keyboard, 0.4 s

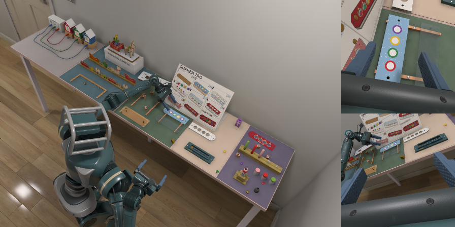R 18 1216 640, 44 29 85, 82 27 -51, 110. L 119 1426 1236, 61 68 -41, -57 1 -82, 70. Base. Camera 1518, 6 77 63, 100 -8 0

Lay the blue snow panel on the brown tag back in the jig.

L> d18 f31 s9
